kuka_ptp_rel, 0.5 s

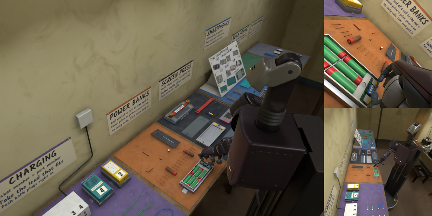R joints -60 26 6 126 -17 -42 65, 155 -304 866, 0 0 -100, 86 -52 0, 15, tips 14 20 91, 14 58 92, 5 37 62, -8 33 55, -18 33 50. Torso joints 831. Base. Camera 275 568 1885, 10 -78 -62, -99 -15 2

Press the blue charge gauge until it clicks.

PTP_REL {A1 0.86, A2 -0.43, A3 -0.42, A4 -1.32, A5 -0.38, A6 0.63, A7 -0.08}
GRIP(5.7)
SET_thumb({thumb_x -0.2, thumb_y 2.5, thumb_z 0.1})
SET_index({index_x 0.4, index_y -6.5, index_z 0.1})
